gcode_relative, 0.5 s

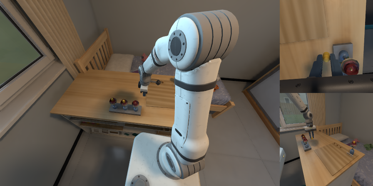R 442 206 173, 1 -1 -100, -100 -2 -1, 17. Base. Camera -3 163 757, 60 11 -79, 17 -98 0

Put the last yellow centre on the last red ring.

G91 G1 X-62.8 Y39.4 Z4.0 A0.0 B0.0 C0.0 S0.4
